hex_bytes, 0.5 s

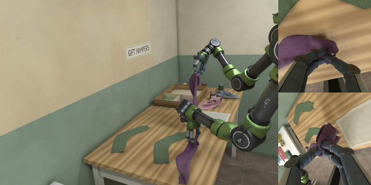R 366 348 1462, -38 89 -26, 73 46 50, 0, tips 0 -14 142, 12 0 144, -12 -1 146. L 256 657 1114, 0 100 0, 78 1 63, 0, tips 0 9 144, 12 -5 147, -12 -3 146. Base. Camera 1500, -2 29 96, 100 8 0

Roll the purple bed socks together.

800800800800800800FFF8008008008008008008008008008C3B0A8C780C7F481EFFF800800800800800800800800800800800800
